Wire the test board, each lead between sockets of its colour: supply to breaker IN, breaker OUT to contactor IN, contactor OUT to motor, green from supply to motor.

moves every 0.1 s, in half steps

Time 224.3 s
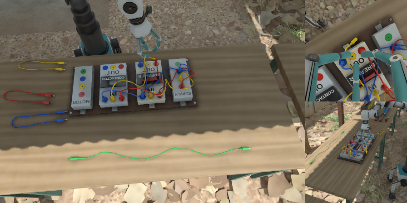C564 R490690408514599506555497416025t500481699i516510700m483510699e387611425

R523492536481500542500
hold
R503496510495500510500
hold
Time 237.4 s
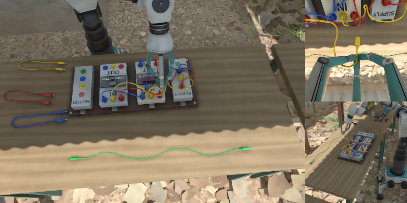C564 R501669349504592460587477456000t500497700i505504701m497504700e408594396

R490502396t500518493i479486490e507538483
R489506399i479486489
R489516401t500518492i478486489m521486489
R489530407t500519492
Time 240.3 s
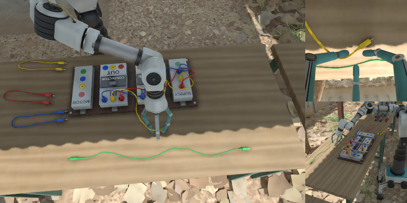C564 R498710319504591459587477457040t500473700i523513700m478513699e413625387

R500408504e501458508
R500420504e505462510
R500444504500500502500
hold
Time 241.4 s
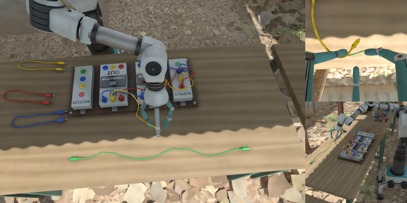C564 R498698319504591460587477457045t500471700i525514700m475514699e412618389

R494498500 B500500502
R490498497 B500500503
R486498495500502500500 B500500505
R481498491500504500500 B500500507
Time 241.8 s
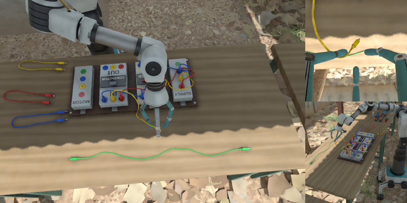C564 R498698319504591460588477457045t500471700i525514700m475514699e412617388

R475498490500504500500 B500500509
R471498486500506500500 B499500510
R463498483500506500500 B499500512
R458496479500508500500 B500500514
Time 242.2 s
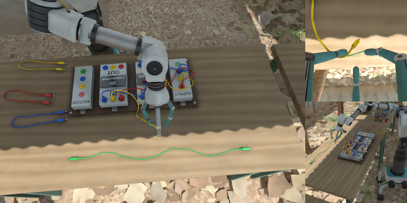C564 R499698320504592460588477457045t500471700i525514700m475514699e412617387

R454496477500508500500 B500500515
R450498472500508500500 B500500516
R444498472498508500500e462488481 B499500518
R440496470498510500500 B499500519
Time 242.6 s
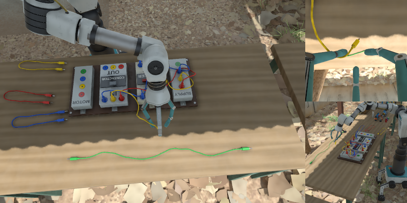C564 R499698320505591460588477458045t500471700i525514700m475514699e411615384

R436498469500512500500 B499500520
R433496465500512500500 B500500521
R429498463500512500500 B500500522
R427498461500512500500 B500500523
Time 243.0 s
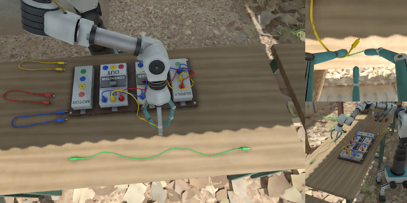C564 R500698320505591460588477458045t500471700i525514700m475514699e411613381

R423496460500512500500e448488476 B499500524
R421496458500514500500 B499500525
R421498458500514502500 B499500525
R419498458500514502500 B500501525
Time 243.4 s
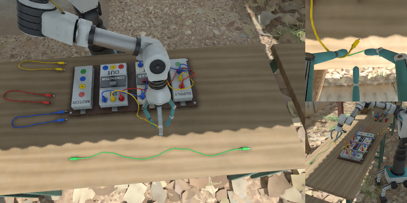C564 R500698320505591460588477458045t500471700i525514700m475514699e410611378

R417498456500514502500 B499501525
R417496456500514500500e444492474 B499500526
R417496458500514500500e442490474 B499500526
R417496456500514500500e442490478 B500500526
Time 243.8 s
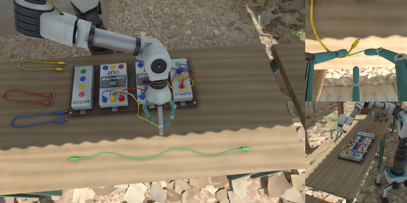C564 R500697320505591460588477458045t500471700i525514700m475514699e410609374

R417500456500514500500e442494476 B500500525
R419500458500514500500e444496476 B499500525
R419496458500514500500e444494478 B499500524
R421496460500512500500 B499500524
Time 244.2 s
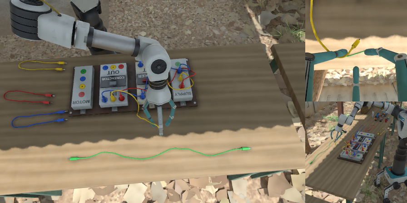C564 R500697320505591460588477458045t500471700i525514700m475514699e410607371

R425496459500512502500 B500500523
R427498461500512502500 B500500522
R431496463500512500500 B500500521
R433496465500512500500 B499500520
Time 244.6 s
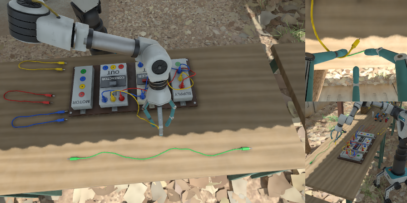C564 R500698320505592460588477458045t500471700i525514700m475514699e409606369

R438498468500510500500e457496485 B499500519
R440498470500510500500 B499500518
R446498472498510500500 B500500516
R450498474 B500500515
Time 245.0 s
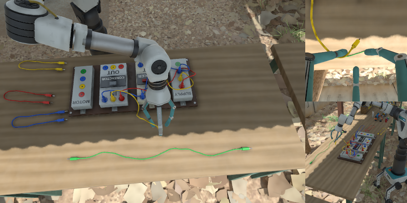C564 R500698320505591460588477458045t500471700i525514700m475514699e409605367

R454496475500508500500 B500500513
R458496479500506500500 B499500512
R463496483500506500500 B500500510
R469498486500506500500 B500500509
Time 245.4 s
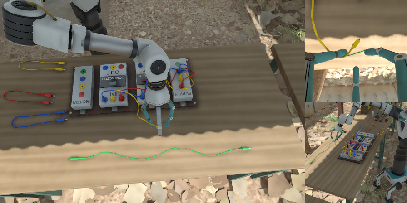C564 R499697320505591460588477458045t500471700i525514700m475514699e408605365

R475498490 B500500507
R481498493 B499500505
R488496497
R492496499 B500500501
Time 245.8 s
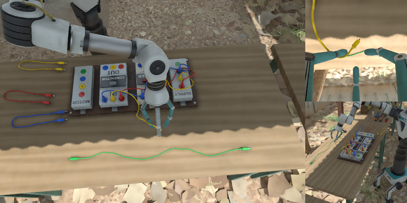C564 R498698319505591460588477458045t500471700i525514700m475514699e407605364

hold
hold
hold
hold
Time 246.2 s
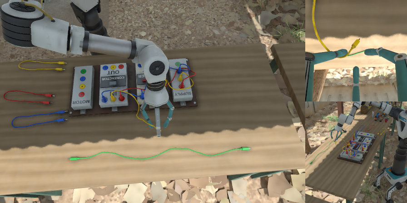C564 R498698319505591460588477458045t500471700i525514700m475514699e407605364

R498500502502500502500
R494510498512500505500e510526493
R490524497525502510500e519546491
R485536491537504517500e538562495
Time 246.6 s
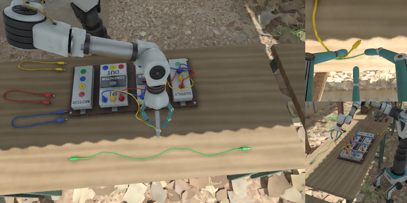C564 R497699319503593464588481456045t500471700i525514700m475514699e408608364

R483542489548504523500
R481544491550504522500
R482546495548502521500t500498500i502502500m497502500
R478546508537502517500t500496500i504503500m496503500
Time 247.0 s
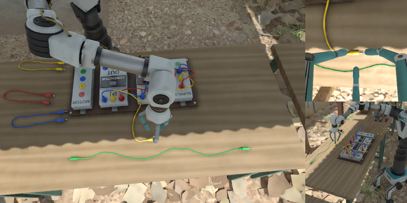C564 R494707318490599491588505452048t500470700i526515700m474515700e417617364

R477542518525502516500
R476534530515500517500m498501500
R477526538511500517500
R481514543509500517500
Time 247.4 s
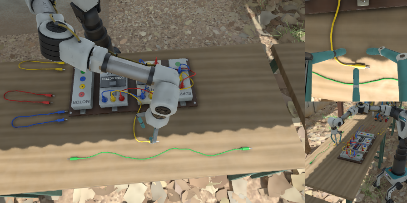C564 R490713323482598501587517453054t500467700i529517700m471517700e422623366

R483504547509502513500t500503500i497498500m502499500
R485480541504502504500t500505500i495497500m504497500e486484495
R488454533499500490500t500505500m504497500e455464481
R491432521496500478500t500505500i495497500m504498500e422446476
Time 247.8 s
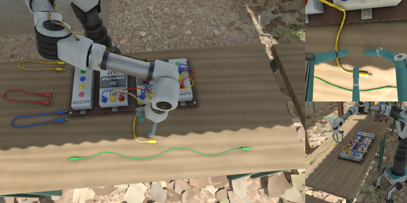C564 R488711329480598503586519453044t500472700i524514700m475514699e421621365

R497418512496500468500t500501500i498499500m501500500
R500416506496500466500t500505499i493496498m507496499
R504422502496500470500t500502500i499499500m502499500
R504442500497500480500t500504499i495497499m504498499
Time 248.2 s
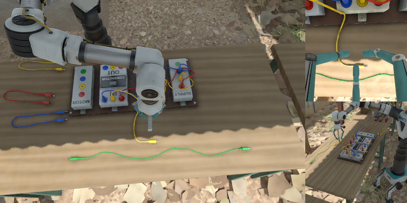C564 R489699329497600501588503453034t500476699i520512699m480512699e407613362

Rt500499501i502501501m499501501
hold
R500494502500500498500
hold
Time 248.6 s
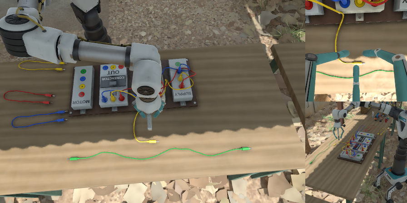C564 R490696329500600500588500453036t500475700i521512700m479513700e404612361

R498496504
hold
R500498502500494500500t500504500i497498500m503498500
R497504492500462500500t500504499i496498499m504497499e506510498
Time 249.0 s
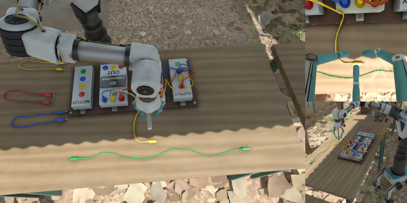C564 R490696329500600500589500454032t500478700i519511700m480512700e403612361

R493512480500424500500t500509498i490494497m510494497e504522496
R490518473500394500500t500501500i499500500m501499500e502528494
R490520471500378500500t500505499i494497499m506497499e504532494
R490518473498370500500t500499501i503501502m498502502e503534492
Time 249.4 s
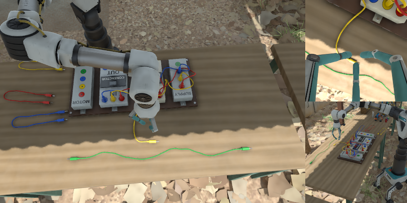C564 R488699324500600500600500505019t500483699i513508698m486508699e403615360

R492514475498368500500i502501501m498501501e504532494
R490516479498366500500e506530494
R492514477500366500500t500499500e506524498
R492514477500366500500
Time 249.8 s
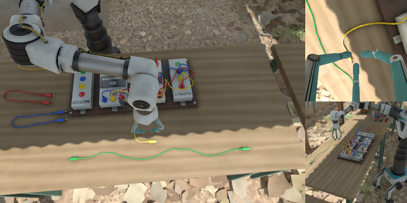C564 R487702320500600500573500568025t500481700i516510700m483509700e403619359

R492516477500366500500
R492518475500366500500
R490522469498372500500e510530497
R487524461498400500500e514530499
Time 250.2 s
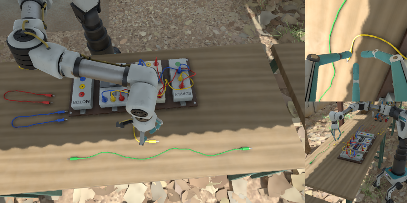C564 R486705316500600500514500599025t500481699i516510700m483509700e404623359

R485528455498434500500e518528501
R487522465500464500500e516522503
hold
R496504494
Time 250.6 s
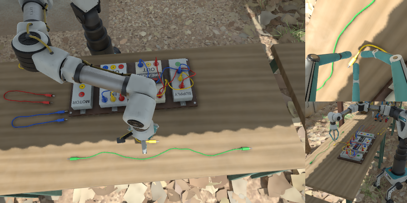C564 R484709310500600500492499600025t500481699i516510700m483509700e405626359

hold
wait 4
R500496504
R500494504
hold
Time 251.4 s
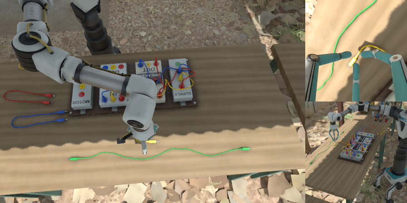C564 R484709310500600500491500600025t500481699i516510700m483509700e405626359

hold
R511510513
R524526520498502500500
R532542528
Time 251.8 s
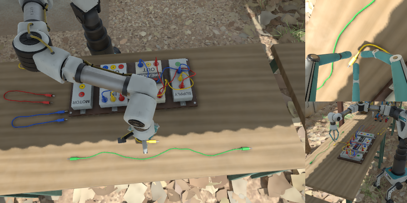C564 R485710311500600500492500600025t500481699i516510700m483509700e406626359

R534548528
R524548520
R515542513
R505536508500500498500
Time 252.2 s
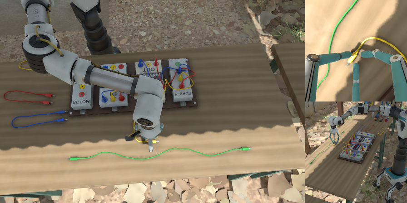C564 R490718314500600500492500600025t500481699i516510700m483509700e410630360

R500530504
R498518504
hold
hold
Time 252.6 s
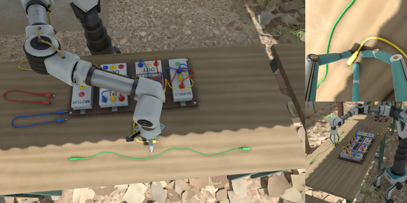C564 R490720314501600499492501600025t500481699i517509699m484509699e410632360

Rt500505500i496498500m504498500
hold
Rt500505500
Rt500505500i496498500m504498500
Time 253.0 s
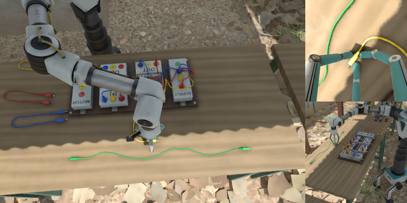C564 R490720314501600499492501600019t500484699i514508699m486508699e410632360

Rm504498500
Rt500505500i497498500m503497500
Rt500500499i497498500m499499500
Rt500503499i498499499m502498499
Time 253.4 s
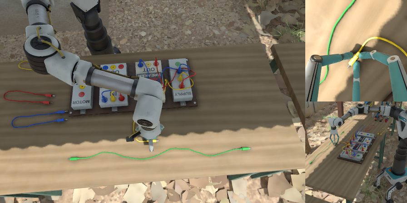C564 R490720314501600499492501600015t500486700i511507699m488508699e410632360

Rt500509497i491495497m509494497
Rt500515495i485492494m516491494
Rt500517494i484490493m517489493
Rt500515495i486489494m511490495
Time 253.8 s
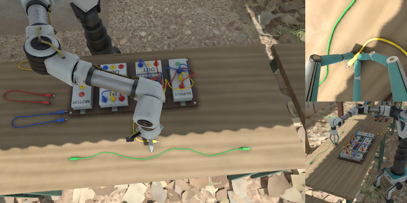C564 R490720314501600499492501600008t500487698i508506698m495506697e410632360

Rm507490496
Ri487488494m507489496
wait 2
R498474506500500500500i488487494m506489496e502488500
R499438512498500500500e492466501
R500398532490488499500e468440496
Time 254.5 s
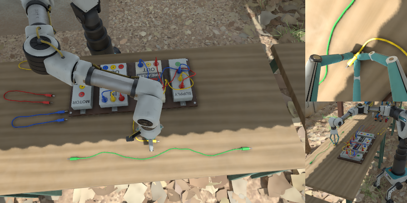C564 R490719314501600499492501600007t500487699i507505698m495505697e409630360

R498368556480476499500t500511497i495491497m500492499
R496366583470458502500
R495372599462446505500t500513496i496491497m500492499
R494390615457438509500t500515495
